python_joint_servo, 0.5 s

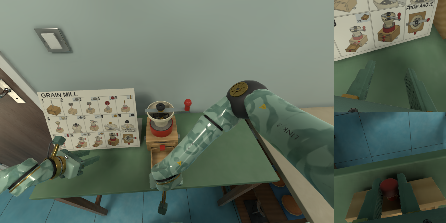R joints 86 -2 -135 108 -144 65 -72, 291 -9 827, 15 2 -99, -4 100 1, 23. L joints 25 78 -63 122 -164 28 -144, 393 290 907, 59 -37 -72, -52 -86 1, 46. Torso joints 403. Base. Camera 125 -6 1440, 68 -5 -73, -7 -100 0
right.servo_j([1.509, -0.027, -2.352, 1.887, -2.509, 1.143, -1.265])
right.gripper.move(0.023)
left.servo_j([0.428, 1.358, -1.096, 2.133, -2.854, 0.486, -2.518])
left.gripper.move(0.046)
torso.move(0.403)
base.move(0.000, 0.000, 0.000)

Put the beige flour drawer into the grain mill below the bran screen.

right.servo_j([1.518, -0.009, -2.350, 1.871, -2.479, 1.123, -1.293])
right.gripper.move(0.000)
